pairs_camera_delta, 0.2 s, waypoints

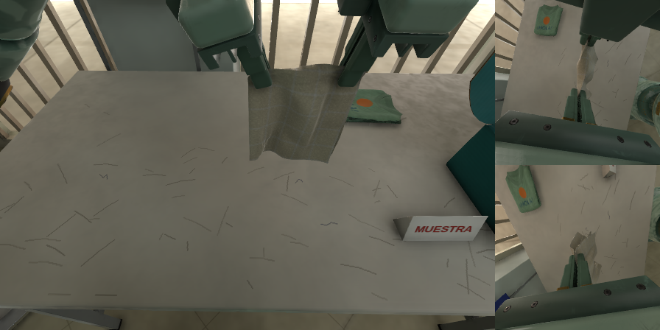R 119 -109 272, -3 37 93, 0 93 -37, 3. L 16 -107 270, 34 35 87, -1 93 -37, 3. Base. Head 0 50. Camera 414, 0 -64 -77

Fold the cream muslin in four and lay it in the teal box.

R: position x=+2 y=+0 z=+0 rotation rx=+0.0 ry=-0.1 rz=+0.1 grip=+2 | L: position x=+2 y=+0 z=+0 rotation rx=+0.0 ry=-0.1 rz=+0.1 grip=+3 | base forward=+0 left=-22 turn_left=+0.0 | head pan=+0.0 tilt=-0.2
